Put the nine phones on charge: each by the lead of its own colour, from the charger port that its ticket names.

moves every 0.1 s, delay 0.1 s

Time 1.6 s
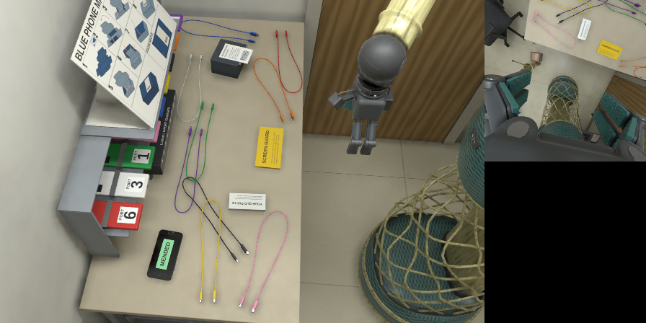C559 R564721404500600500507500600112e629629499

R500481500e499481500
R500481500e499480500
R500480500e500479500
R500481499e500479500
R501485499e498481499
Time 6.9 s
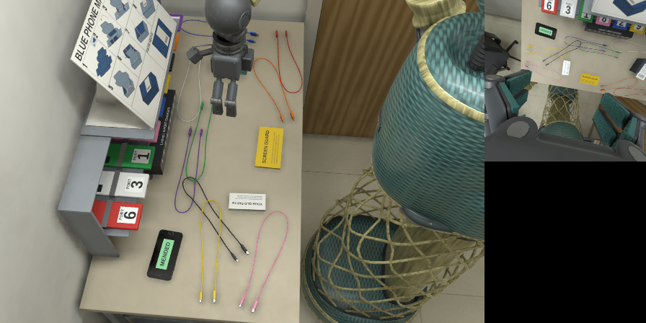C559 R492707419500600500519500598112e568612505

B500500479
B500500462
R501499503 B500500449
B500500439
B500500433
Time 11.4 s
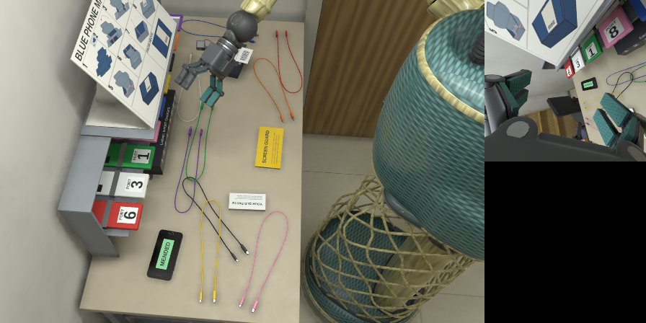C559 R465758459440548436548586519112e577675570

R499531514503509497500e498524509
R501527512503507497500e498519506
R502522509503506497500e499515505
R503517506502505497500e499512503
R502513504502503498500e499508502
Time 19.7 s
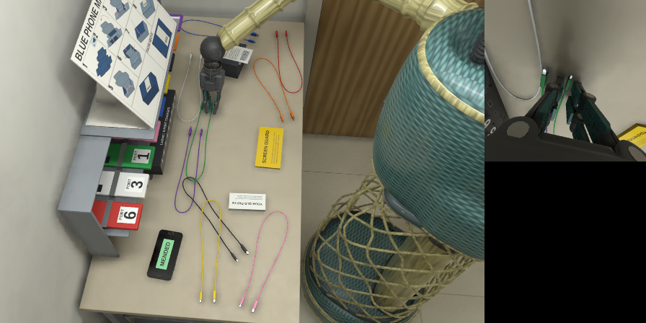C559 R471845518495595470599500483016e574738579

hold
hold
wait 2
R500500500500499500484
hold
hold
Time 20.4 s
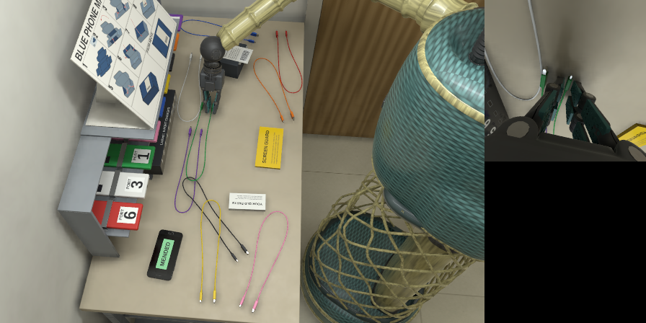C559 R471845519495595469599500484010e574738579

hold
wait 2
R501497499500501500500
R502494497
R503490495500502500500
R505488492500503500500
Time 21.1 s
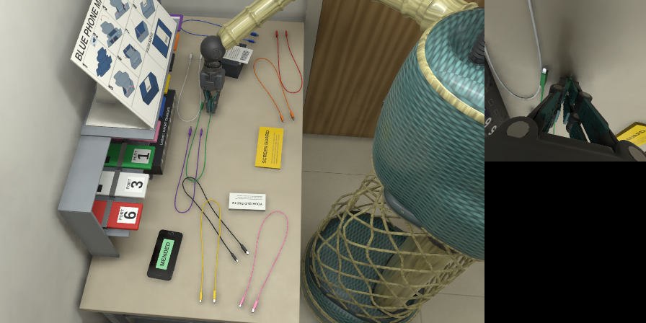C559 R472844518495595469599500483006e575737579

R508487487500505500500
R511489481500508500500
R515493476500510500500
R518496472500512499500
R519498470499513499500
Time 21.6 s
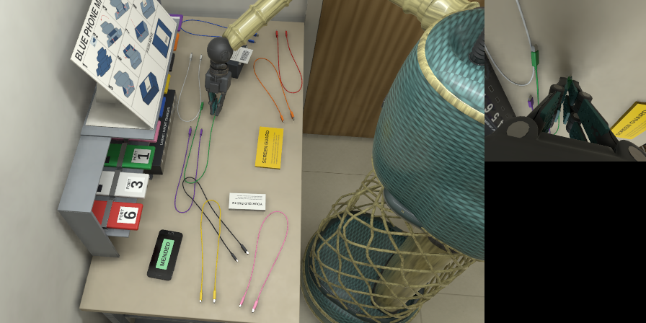C559 R477838510491595471596501471006e576730581

R520500468499513500500
R520500468500513500500
R520500468500513500500
R518500467500514500500
R516500466500514499500e489496491
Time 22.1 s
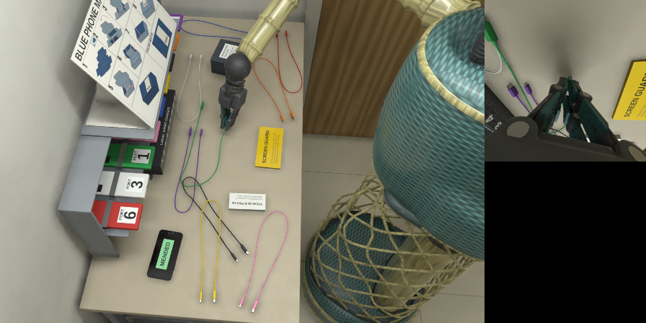C559 R488838493483595474586501448006e573723579

R513500465500514499500
R510500464499513500500
R508500464499513500500
R507500464500514500500
R508500464500514500500
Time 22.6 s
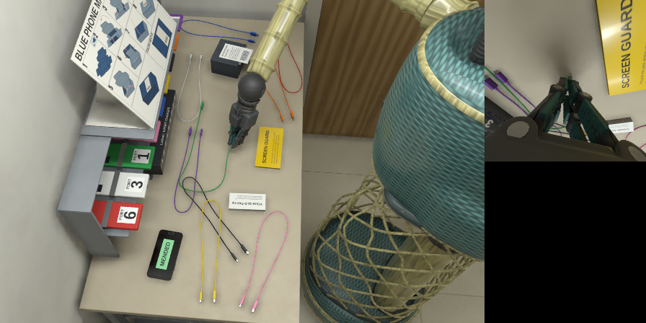C559 R494838474478595478569500428006e566723573

R508500463500514500500e484515483
R509500464500514500500e485518483
R511501467500514500500
R516500472500514500500
R522500478500513500500
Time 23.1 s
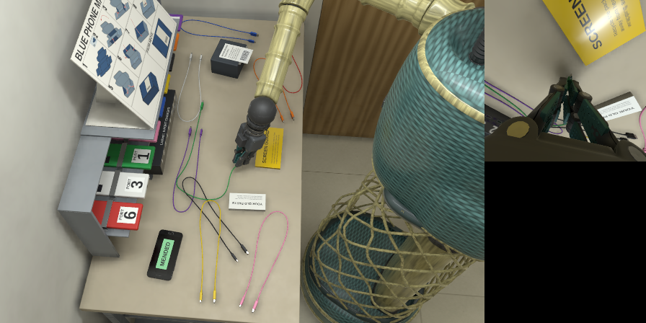C559 R499838455473595485548500412006e557730563

R528500485500513500500
R534500491500514500500
R537501493500514500500
R537501494500513500500
R535502495500513500500e504521500
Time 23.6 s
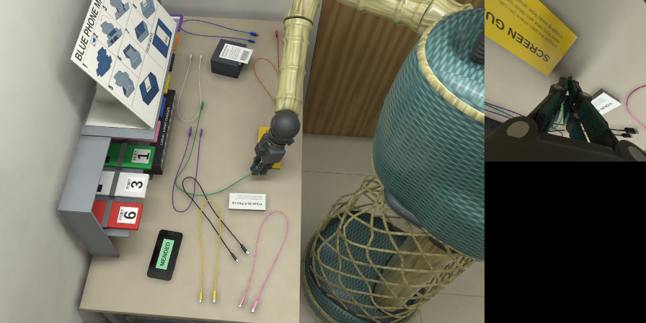C559 R515838447469595493524500403006e556739561

R532504496500512499500
R526507497500509499500
R520510497501507500500
R514512497501505500500
R508511498500503500500
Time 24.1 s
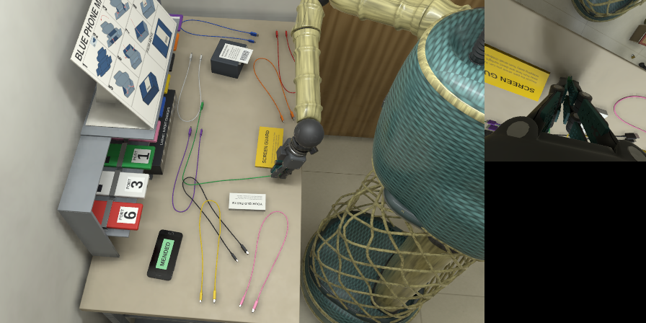C559 R531841445469595499504500400006e558749560

R505509499
R503506500500501500500
hold
hold
R500501500500500500510
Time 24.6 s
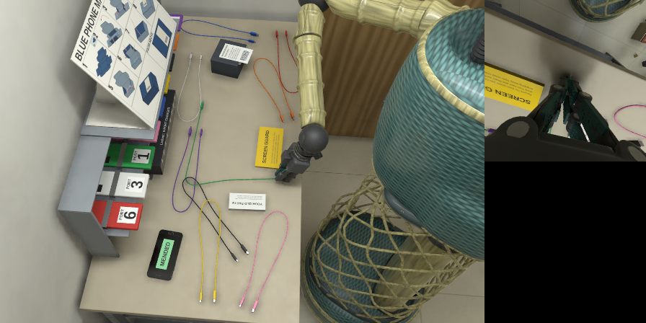C559 R534845444469595500501500400006e558753559

hold
hold
hold
hold
R500500500
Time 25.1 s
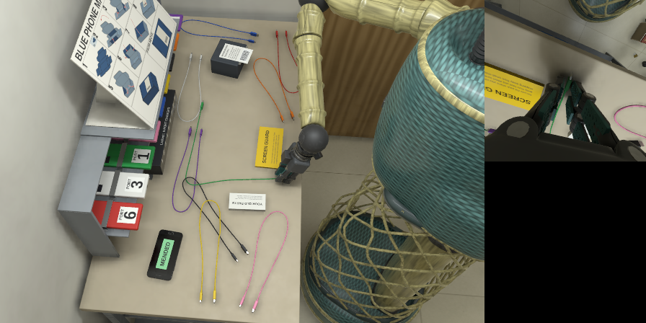C559 R534845444469595500500500400016e558753559

R500499500
R500496500500500499500
R499492500500500498540
R498489500500500496540
R498489500500500493540
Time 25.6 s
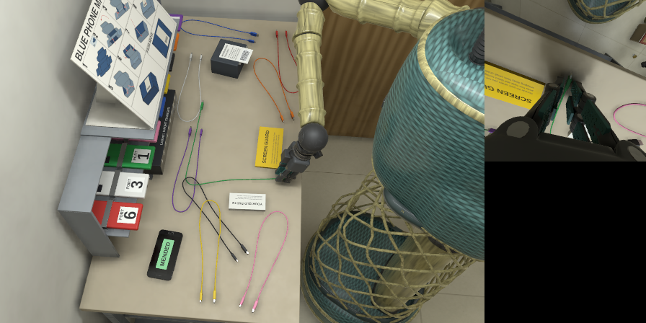C559 R534843444470595500500500400016e558752559

R498491499500500490540
R498492499500500488540
R498494500500500487540
R497496499500500488527
R498498499500500490500
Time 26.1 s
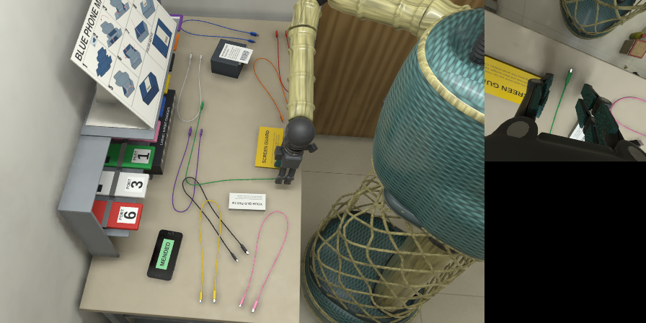C559 R533838444488599500500500400060e556745558

R499498499500500492500
hold
R500499500500500499500
hold
hold
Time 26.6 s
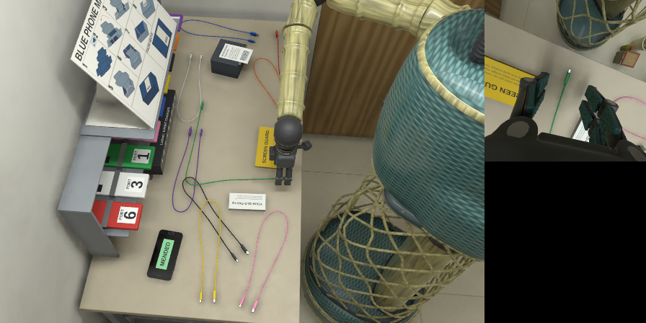C559 R532837444500600500500500400066e555745557

hold
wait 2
R496498504500497500500
R490495509500493500500
R482494517500489500500
R475494524500485500500e508486513
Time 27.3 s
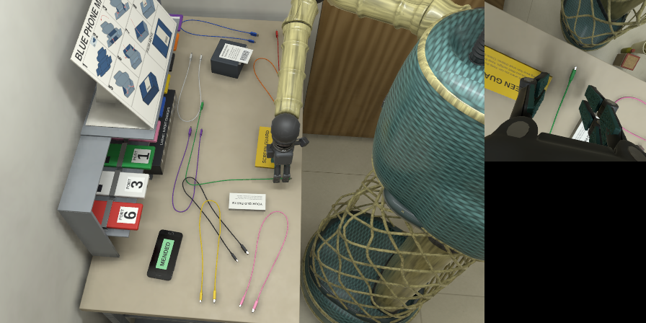C559 R529836447500600500508500400066e555742558

R469494531500482500500
R463495537500480500500
R461496539500478500500
R461496540500478500500e511487514
R462497539500478500500e510491512
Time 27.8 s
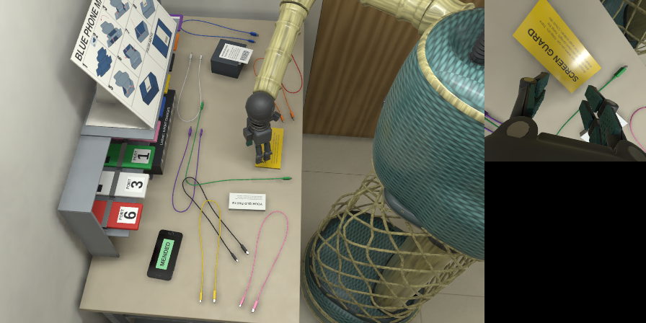C559 R510833466500600500543500410066e560733566

R462497540500478500500e508493509
R462497540500478501500
R462497540500478501500
R463497541501478500500
R463497541501478500500
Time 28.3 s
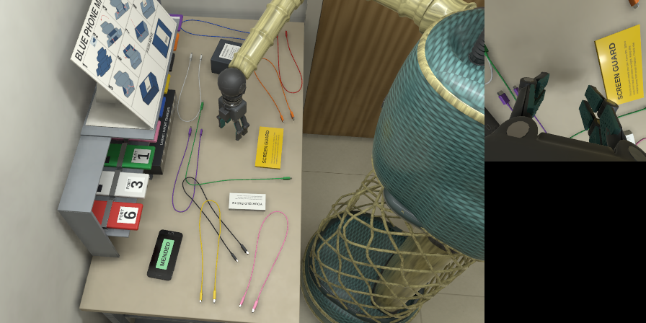C559 R489832488501600500576499435066e564729570

R464497541500478501500
R464497541500479501500e501503501
R465499540500480501500e498506498
R467502536501481501500e498507497
R472506528501485501500
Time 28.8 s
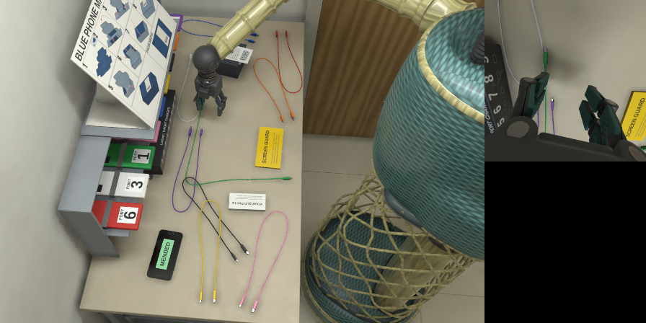C559 R470831510501600499595499470066e564729571

R478512519500489501500
R485513511500494501500
R491512504
R496508500
R499504499501500500500
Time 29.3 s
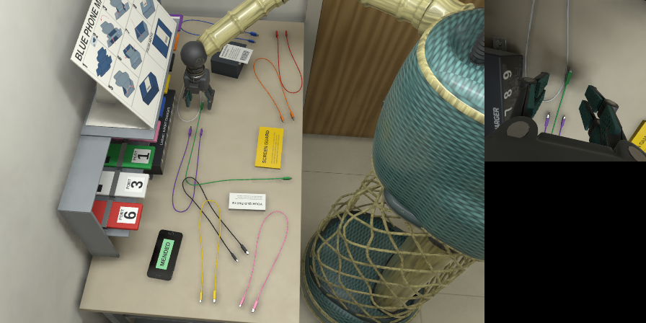C559 R460837518501600499599499483066e561734567

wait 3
R500500500
hold
hold
R500500500498500501460
R500500500496500501460
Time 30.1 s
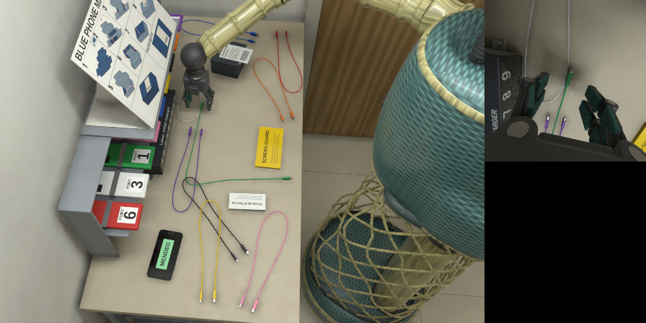C559 R460838518501600500599499483066e561735566

R501501501493500501460
R501501501490500502467
R501501502489500502500
R502502503488500502500
R501503502488500503500
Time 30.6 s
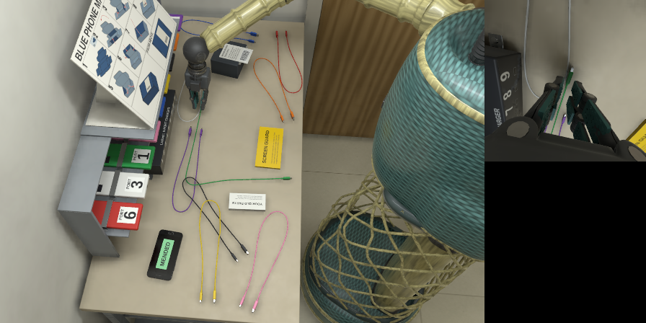C559 R461838519498599486599500483018e566740571

R501504502490500502500
R500505501493500501500
R500508500496501501500
R500509499498501501500
R501508500499500500500
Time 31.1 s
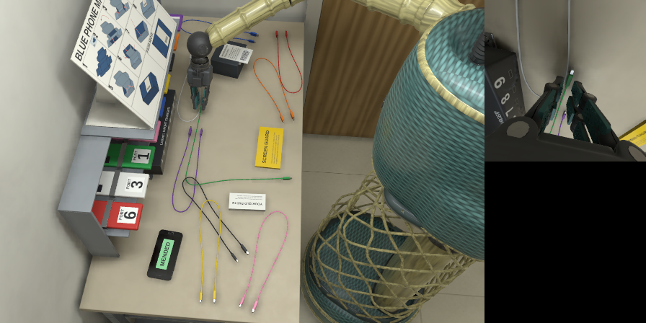C559 R461841519495595470598500483018e571747575

R501507500
R500505500
hold
hold
hold
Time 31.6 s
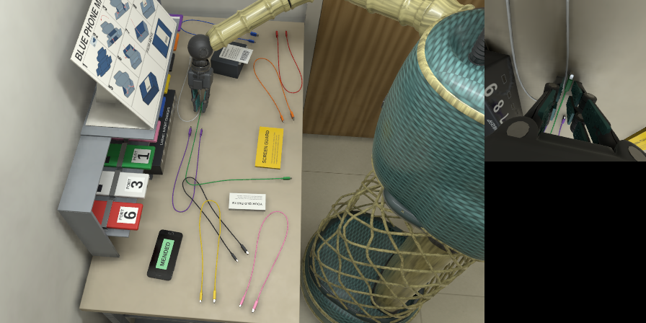C559 R461844520495595469598500483018e572749574

R500499500500500500483
hold
hold
hold
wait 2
R502498499
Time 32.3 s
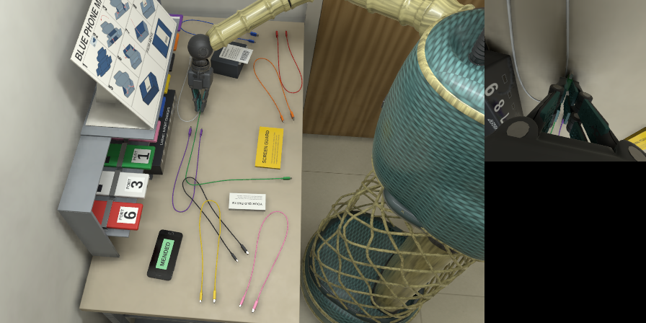C559 R461844520495595469599500483007e572749574

R504495498500501500500
R508493498500503500500
R513493496500506500500
R518495495500507500500
R520498495500508500500
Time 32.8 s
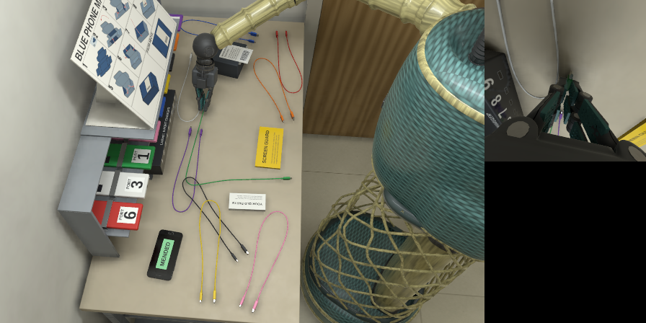C559 R466841518493595470597500476007e574747577

R518502495499507500500
R514506496500505500500
R508507497500503500500
R504505499
hold
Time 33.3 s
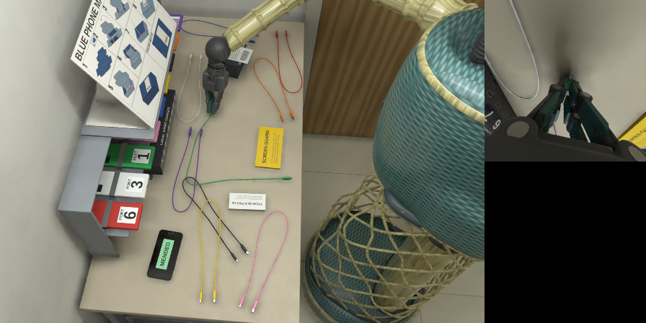C559 R473843516489595471594500467007e580745582

R500500500500501500500
hold
hold
R500500499500500500510
hold
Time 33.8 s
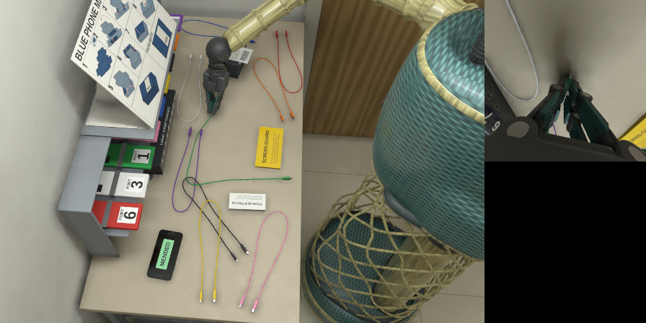C559 R473844517489595471594500466007e581746582

hold
hold
R500499500
hold
R500498500
R500495500
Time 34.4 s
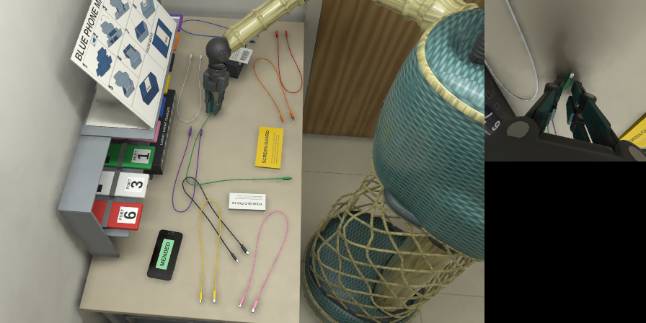C559 R473843516489595471594500466017e581746582

R500492499501500499540
R499490497504500498540
R499489496507500498540
R498491495509500497521
R498494494511500496500
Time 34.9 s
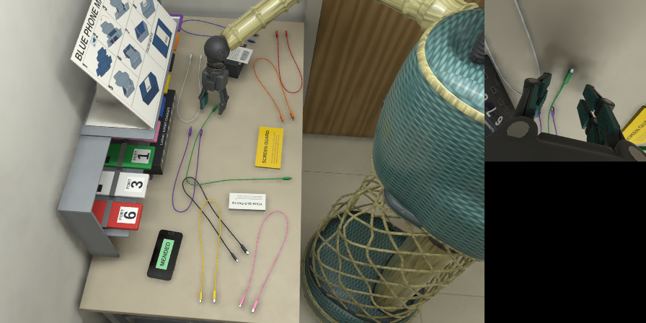C559 R473839516491597476594500466064e578741581

R498497493512500495500
R498498493512499495500
R498498495510500496500e481491484
R499498497507500498500e487495489
R500500498504500499500
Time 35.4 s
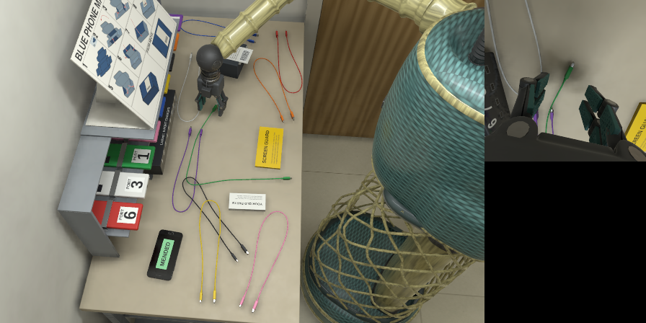C559 R472837513499600496594500466066e567733573

hold
hold
hold
hold
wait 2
R499500500500501498460
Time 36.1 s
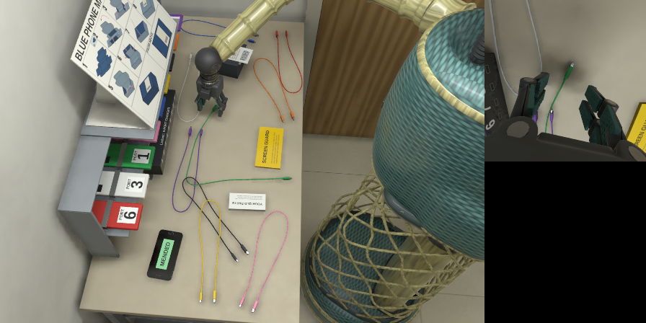C559 R472837512500600500594500466066e565732572

R498502500499502496460
R496504501497503493460
R496505502496504491470
R495506503496505490500
R494507502496505490500
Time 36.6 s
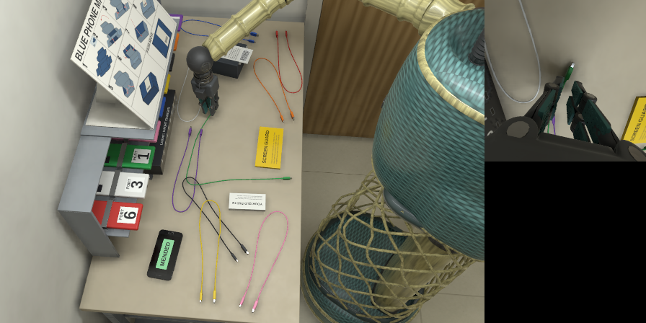C559 R470839513511599495591488461018e563735569

R494506502495505490500
R495506502495505490500
R496505502497503493500
R498503502498502496500
hold
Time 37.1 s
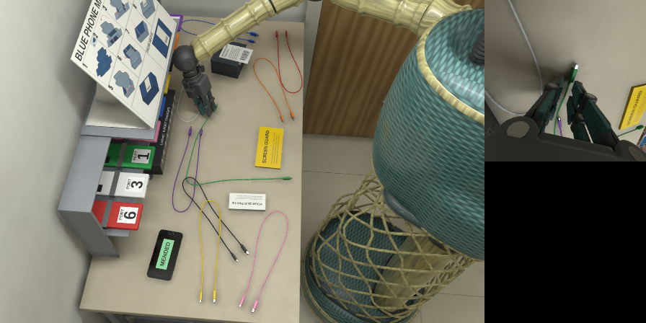C559 R467842514527595486585470456018e557742561

R500500500
hold
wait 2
R500501500
R500502500
R500502500
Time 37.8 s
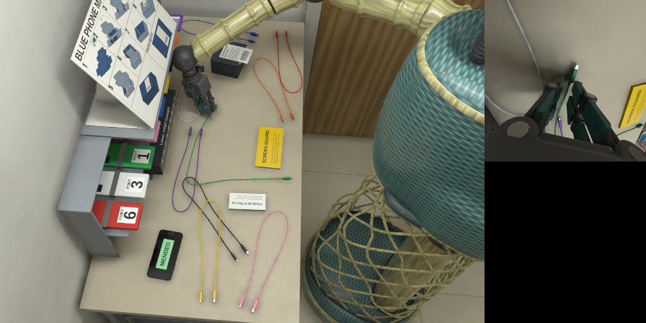C559 R467843515527595485584469456018e557743561

R500502500
R500502500
R500502500
R500502500
R500503500
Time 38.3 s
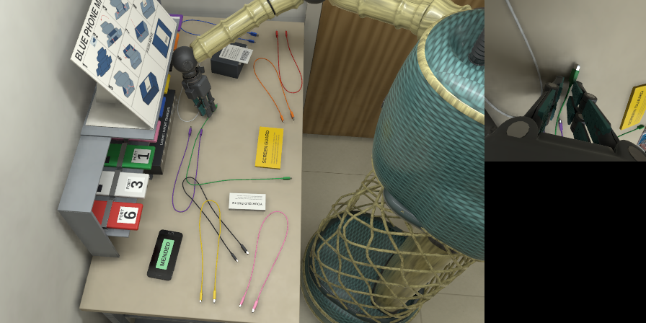C559 R467844515527595485584469456018e557744560

R500500500
hold
hold
hold
hold
hold
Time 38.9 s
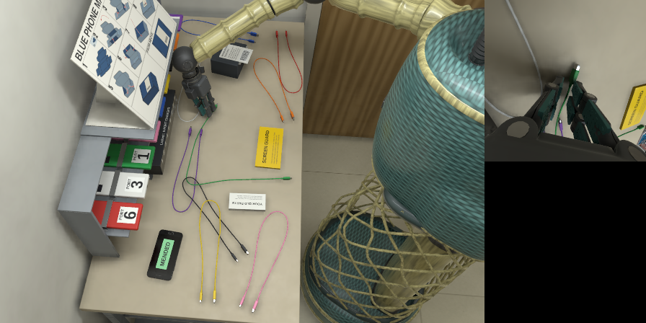C559 R467844515527595485584469456018e557744560

R500501500
R500501500500501500500
R502501499
R504501498
R504501497
R505501497
R504502497
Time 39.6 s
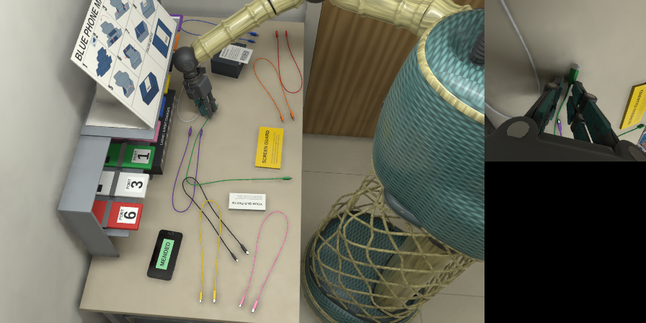C559 R468844514527595485584469455018e557744561

R503503498
R503503499502500502500
R502504499503500505496
R502502498502500505500
R502501499502500503500
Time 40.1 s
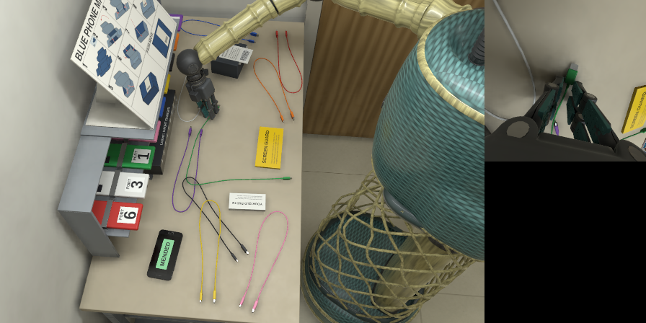C559 R470845513524596488585473454016e559743563

R501501499502500503500
R501500499502500504500
R502500499503500507500
R502500499505500510500
R502500499507500512500
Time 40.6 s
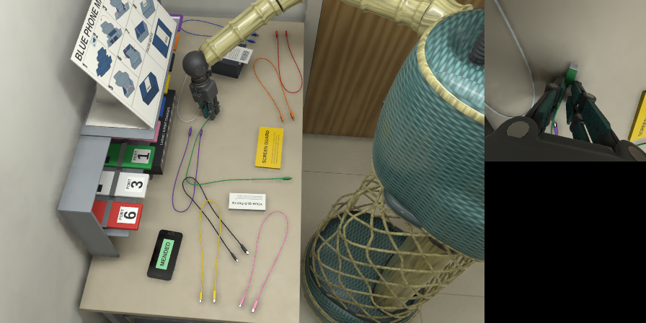C559 R471846513515598492587483453016e561740566

R502501499507500511500
R502502498504500507500
R501503499
hold
R500504500500500499500
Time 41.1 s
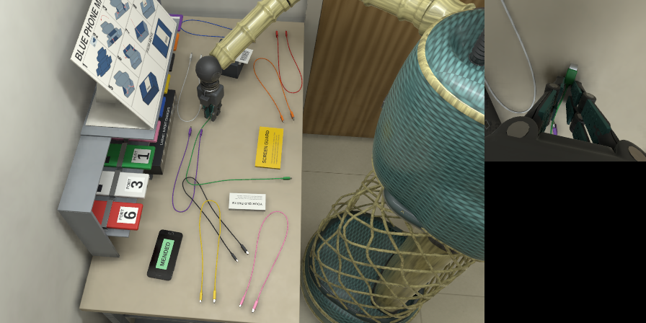C559 R472846512500600501588501453016e563735569

R500504500500500499492
R500504500500500499492
R500504500499500500492
hold
hold
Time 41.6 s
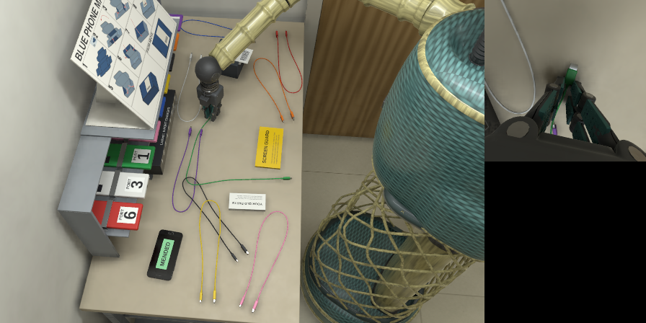C559 R472846512500600502588501452015e563735569

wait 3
R500500500
R500495500
R500489500
R500485499
R500487499
